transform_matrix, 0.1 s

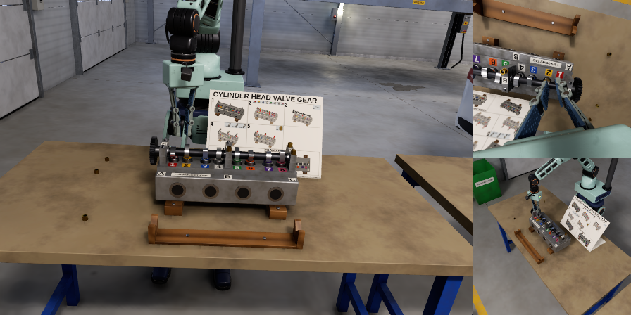R 587 -39 1038, 0 0 -100, 43 -90 0, 18. Base. Camera 1587 37 1387, -92 7 -39, 5 100 7
matrix: 0.901 0.433 0.002 0.587 0.433 -0.901 0.003 -0.039 0.004 -0.002 -1.000 1.038; gripper: 0.018
base: 0.000 0.000 0.000

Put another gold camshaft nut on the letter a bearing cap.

matrix: 0.901 0.433 0.003 0.587 0.433 -0.901 0.003 -0.039 0.004 -0.002 -1.000 1.038
base: 0.000 -0.031 0.000
